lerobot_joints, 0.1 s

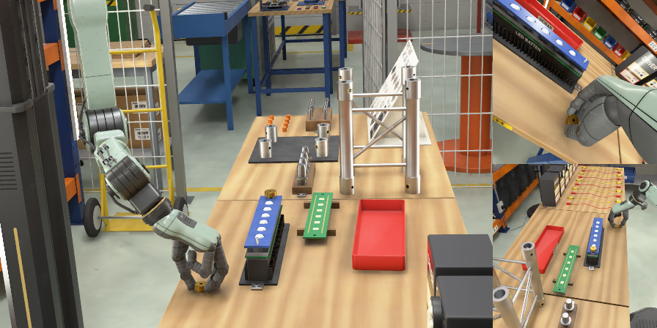R joints 69 10 84 34 -79 -68, 367 -413 20, 0 0 -100, 100 -6 0, 18, tips 20 37 149, 31 73 150, 8 73 150, -14 52 67. Torso joints 741. Camera 617 -1909 736, -9 95 -30, 100 8 -6
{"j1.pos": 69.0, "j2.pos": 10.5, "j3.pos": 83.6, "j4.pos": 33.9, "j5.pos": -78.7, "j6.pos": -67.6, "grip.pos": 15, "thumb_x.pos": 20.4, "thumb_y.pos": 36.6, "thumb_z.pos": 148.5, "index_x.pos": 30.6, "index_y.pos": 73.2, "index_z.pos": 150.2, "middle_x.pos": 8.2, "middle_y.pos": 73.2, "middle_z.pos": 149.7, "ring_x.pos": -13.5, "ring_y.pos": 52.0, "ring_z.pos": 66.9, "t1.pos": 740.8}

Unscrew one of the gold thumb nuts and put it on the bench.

{"j1.pos": 69.0, "j2.pos": 10.5, "j3.pos": 83.7, "j4.pos": 33.9, "j5.pos": -78.7, "j6.pos": -67.6, "grip.pos": 2, "thumb_x.pos": 20.4, "thumb_y.pos": 47.6, "thumb_z.pos": 145.5, "index_x.pos": 29.6, "index_y.pos": 67.2, "index_z.pos": 148.2, "middle_x.pos": 8.2, "middle_y.pos": 69.2, "middle_z.pos": 147.7, "ring_x.pos": -13.5, "ring_y.pos": 52.1, "ring_z.pos": 66.9, "t1.pos": 740.8}
